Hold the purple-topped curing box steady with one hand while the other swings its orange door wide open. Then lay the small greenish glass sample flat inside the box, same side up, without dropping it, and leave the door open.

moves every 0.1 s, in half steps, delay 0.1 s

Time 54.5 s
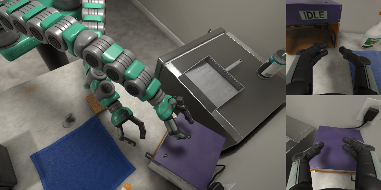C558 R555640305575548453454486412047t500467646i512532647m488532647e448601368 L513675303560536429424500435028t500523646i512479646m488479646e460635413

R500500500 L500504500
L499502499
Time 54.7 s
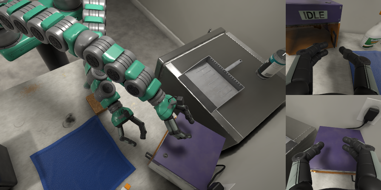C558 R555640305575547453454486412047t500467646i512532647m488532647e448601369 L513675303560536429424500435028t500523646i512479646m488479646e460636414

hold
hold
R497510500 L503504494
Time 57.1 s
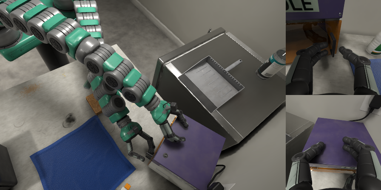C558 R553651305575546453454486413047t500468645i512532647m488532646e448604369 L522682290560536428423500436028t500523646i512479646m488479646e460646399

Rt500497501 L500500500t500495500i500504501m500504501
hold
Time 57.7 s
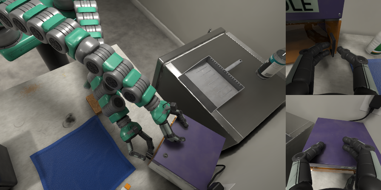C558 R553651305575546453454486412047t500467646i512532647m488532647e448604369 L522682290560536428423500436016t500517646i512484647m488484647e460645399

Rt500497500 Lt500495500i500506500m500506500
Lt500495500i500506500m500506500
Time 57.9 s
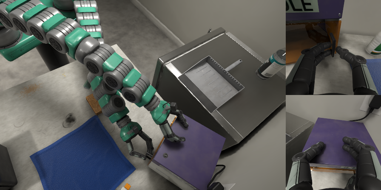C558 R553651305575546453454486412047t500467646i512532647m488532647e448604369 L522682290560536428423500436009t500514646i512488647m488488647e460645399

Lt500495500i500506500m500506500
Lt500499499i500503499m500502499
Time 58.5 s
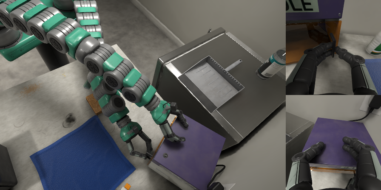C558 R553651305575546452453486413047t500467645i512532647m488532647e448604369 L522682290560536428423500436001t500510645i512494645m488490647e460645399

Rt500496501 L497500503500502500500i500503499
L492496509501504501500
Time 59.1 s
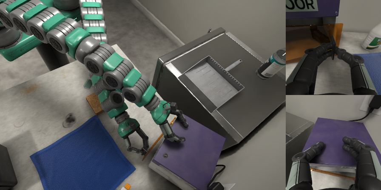C558 R553651305575546453454486413047t500467646i512532647m488532647e448604369 L518682294555538425419500441000t500507643i512497644m488494646e463643404

Rm500501500 L468498550504520504500t500496499
L466500560507522504500e519442566
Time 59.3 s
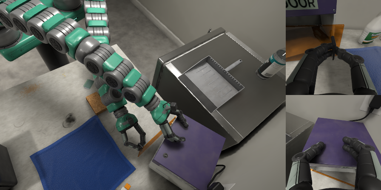C558 R553651305575546453454486413047t500467645i512532647m488532646e448604369 L514681299550539422416500446000t500507644i512498644m488494645e465639411

L466500571509526506500e516434572
R500518500m500500501 L474500572509526506500m500505498e512430565
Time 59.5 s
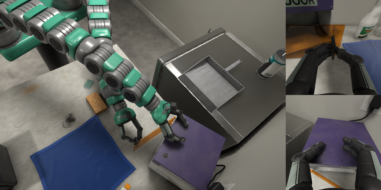C558 R553651305575546453454486413047t500467645i512532647m488532646e448604369 L510681305543541420412501453000t500507644i512498644m488494646e467634418

L481502565509522506500m500506498e502432547
Rt500496501 L488502555507518504500t500495498i500500501
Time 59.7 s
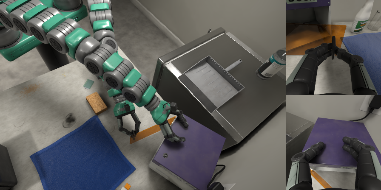C558 R553651305575546453454486413048t500467645i512532647m488532646e448604369 L507681312536544417408500461000t500506644i512498643m488493646e468629425

L492502554506518503500
L496502558509520503500m500507497
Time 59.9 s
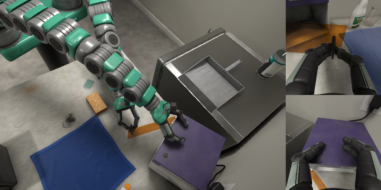C558 R553651305575546453454486413048t500467645i512532647m488532646e448604369 L506681318530546416406500466000t500506644i512498643m488493647e468623430

L500502565509520503500
L503498568509520503500t500495498
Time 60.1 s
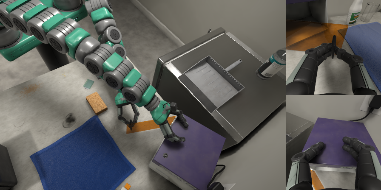C558 R553651305575546453454486413048t500467645i512532647m488532646e448604369 L505682324524548416404501473000t500506644i512498643m488493647e466616431

Rt500496501 L510498575509524503500
L519498583511526503500t500494497e534438511
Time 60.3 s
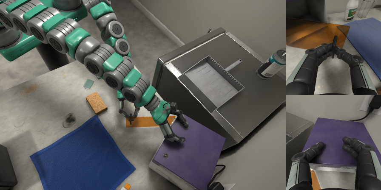C558 R553651305575546453454486413047t500467645i512532647m488532647e448604369 L506682331518550415402501480000t500506644i512499643m488493647e464610432

L525500589511528503500e558444524
L532498590511530503500
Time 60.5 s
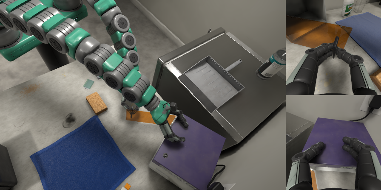C558 R553651305575546453454486413047t500467646i512532647m488532647e448604369 L508681340510553416401501489000t500507644i512499643m488494647e467605433

L539498583511530503500
L546500576511528503500
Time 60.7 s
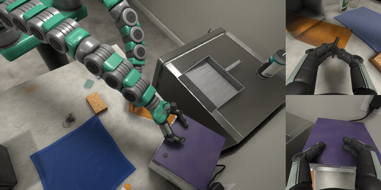C558 R553651305575546453454486412047t500467646i512532647m488532647e448604369 L511681349500555417400501500000t500506644i512498644m488492647e474600437

L543500562510526501500
L538500549507520499500t500495498m500509496
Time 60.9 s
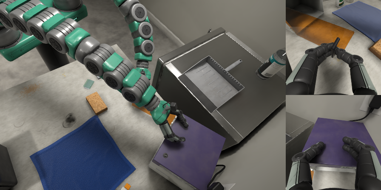C558 R553651305575546453454486412047t500467646i512532647m488532647e448604369 L516681357492559419400500509000t500505644i512498644m488492647e483599443

Rm500501501 L530500535506514500500
L521500524504510501500
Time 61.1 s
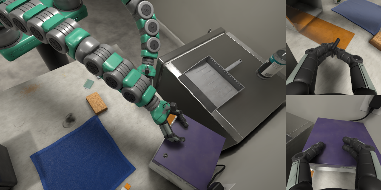C558 R553651305575546453454486412047t500467646i512532647m488531647e448604369 L519681361488560421401501516000t500505643i512497644m488491648e490599448

L510500513503506500500
L503500506
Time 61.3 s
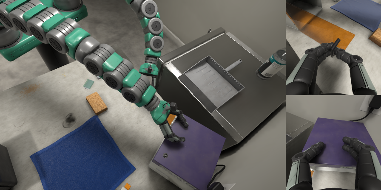C558 R553651305575546453454486413047t500467646i512532647m488531647e448604369 L521681363485561422402500519000t500504643i512497645m488491648e494599451

hold
Rm500502500
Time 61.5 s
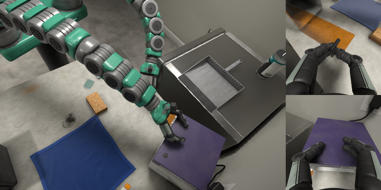C558 R553651305575546453454486413047t500467646i512532647m488532647e448604369 L522681364485562423402500519000t500504643i512497645m488490648e495599451

L500500500
hold
Li500503499
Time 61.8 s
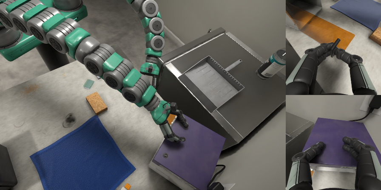C558 R553651305575546453454486412047t500467646i512532647m488532646e448604369 L522681364485562423402500519000t500504643i512497645m488491648e495600452

hold
hold
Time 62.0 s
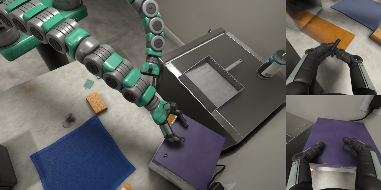C558 R553651305575546453454486412047t500467646i512532647m488532646e448604369 L522681364485562423402500519000t500504643i512497645m488491648e496600452

Lt500498499i500502500m500506498
R500516500 Lt500499500i500501500m500501500
R500512500 Lt500501500i500499500m500499500
R500506500m500502501 Lt500502500i500498500m500498500
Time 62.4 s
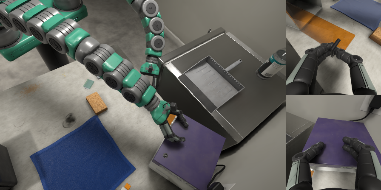C558 R553651305575546453454486412047t500467646i512532647m488532646e448604369 L522681364485562423402500519000t500505644i512496645m488490648e496600452

R500496500 Lt500502500i500497500m500498499
R499486501 Lt500503500i500496500m500498499
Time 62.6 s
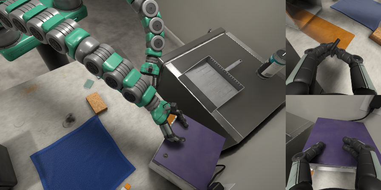C558 R553651305575547453454486412048t500467646i512532647m488532647e448604369 L522681364485562423402500519000t500506644i512496645m488488648e495599452

R489478503499502499500t500497500m500501500 L499498501t500509501i500491501m500492499
R476478504496502496500t500502500m500499500 L499496504t500518501i500485501m500487498
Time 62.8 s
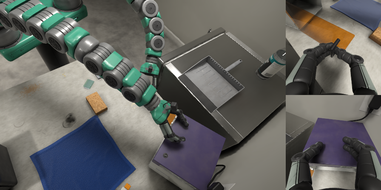C558 R553649305575547453454486412052t500464646i512532647m488533647e448603369 L522681364485562423402500519000t500507644i512493645m488487648e495599451

R466486509497500494500 L500494506m500490499
R463486509497500494500t500503500 L501494507t500510501i500491501m500495499
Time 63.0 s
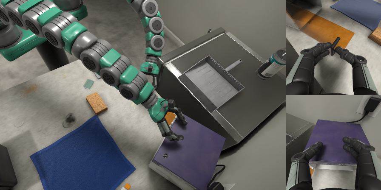C558 R550648305575545452453486413051t500464646i512532647m488533647e446599370 L521681364485562423402500519018t500517645i512485646m488480647e495599452

R463488512496500496500 L501494507t500503501i500495501
R468486513496500496500 L501494507m500501500
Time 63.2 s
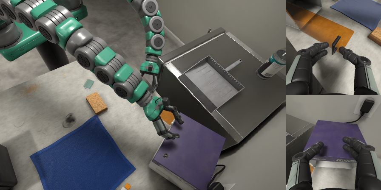C558 R546646307577542452453486413049t500466646i512532647m488533647e443594371 L522680365485562423402500519028t500523645i512480646m488477646e495598452

R468488513497500494500 L501494504
R468488513496500493500 L503494506
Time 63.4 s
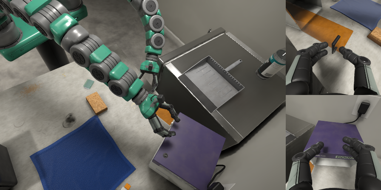C558 R542644308578540451453485413049t500466646i512532647m488532647e440592373 L522680366485562423402500519028t500523646i512478646m488477646e495598452

R465494516496500496500 L501494507
R463496517496500496500 L501494507
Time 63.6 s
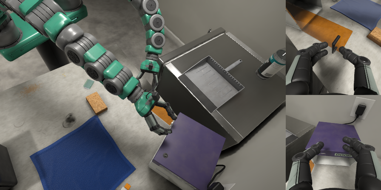C558 R539643310579537451453485413049t500466646i512532647m488532647e436591374 L522679366485562423402500519028t500523646i512478647m488478646e495597453

R465496519494502494500e459514521 L501494507
R466496517494502494500e458516520 L501494507
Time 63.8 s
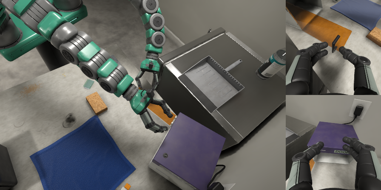C558 R535643312580535451453485413049t500466646i512532647m488532647e431592376 L522678367485562423402500519028t500523646i512478647m488478646e495596453

R466492517496502493500e455512514 L501494507
R463496517496500493500e449508500 L501494510
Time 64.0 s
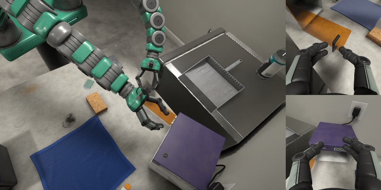C558 R531642314580532450452484414049t500466646i512532647m488532647e427593378 L522678368485562423402500519028t500523646i512478647m488478646e494595454

R458500526496500493500e439498482 L504486518
R451498533494500492500e429492466 L507478527
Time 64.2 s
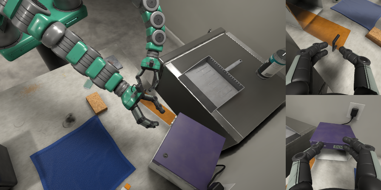C558 R527641316581530449452484414049t500466646i512532647m488532647e422594378 L522677369485562423402500519028t500523646i512478647m488478646e494595454

R446496537491500492500e426492461 L509472531
R445494538491500492500e430496462 L509472531
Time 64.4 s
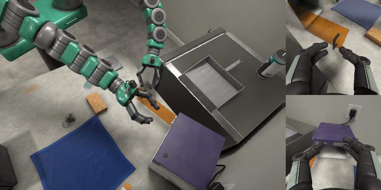C558 R522641319581526448451484414049t500466646i512532647m488532647e414594375 L524674372485562423402500519028t500523646i512478647m488478646e494593456

R441496543494502492500e435500469 L513466538
R438500548496506493500e439504479 L517460548
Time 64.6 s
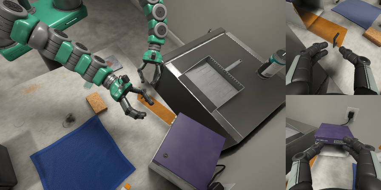C558 R516641324582522447450483415049t500466646i512532647m488532647e407593371 L525671376485562423402500519028t500523646i512478647m488478646e494590458

R437504553494508494500e450506488 L520456554
R435504557496514496500e472490503 L521454555
